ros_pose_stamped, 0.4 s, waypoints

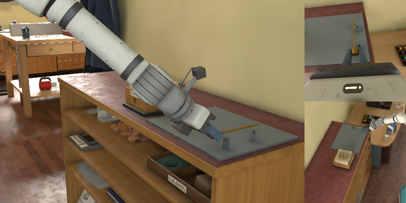R 689 -409 49, 76 -12 -63, -15 -99 0, 21. Base. Camera 51 -933 354, 62 74 -27, 76 -65 0
pose: {position: {x: 0.6886, y: -0.4091, z: 0.0490}, orientation: {x: 0.901, y: -0.069, z: 0.426, w: 0.034}}
gripper: {position: 0.0209}
base: {forward: 0.0000, left: 0.0000, turn_left: 0.000}

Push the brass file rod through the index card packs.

pose: {position: {x: 0.6373, y: -0.2579, z: 0.0494}, orientation: {x: 0.901, y: -0.069, z: 0.426, w: 0.034}}
gripper: {position: 0.0005}
